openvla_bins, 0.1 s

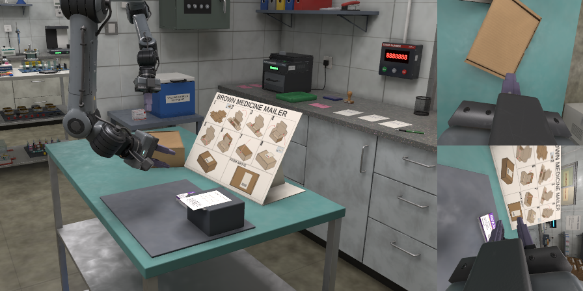R -148 36 1265, 62 23 75, 40 -92 -4, 30. L -282 -147 1779, 4 99 -12, -89 -2 -46, 0. Base. Camera 560, 1 -96 -29

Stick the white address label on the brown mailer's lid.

133 133 112 125 133 130 81 128 128 128 128 128 128 0 128 128 128
